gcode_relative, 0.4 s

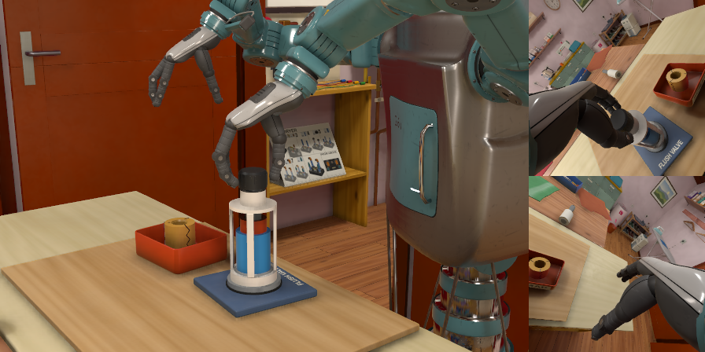R 526 -181 260, 0 0 -100, 100 0 0, 96, tips 15 -12 123, 21 106 124, 4 106 125. L 473 174 196, 0 0 -100, -99 -11 0, 50, tips 15 -14 124, 21 -80 126, 4 -79 125. Base. Camera 670 1128 447, -21 -94 -25, -98 22 -1

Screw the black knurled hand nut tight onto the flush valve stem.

T2 G91 G1 X1.9 Y0.7 Z-0.2 A0.0 B-0.2 C46.2 S48.4
T2 M100 (thumb) -0.1 -1.9 0.0
T2 M100 (index) 0.0 1.2 0.0
T2 M100 (middle) 0.0 1.0 0.0
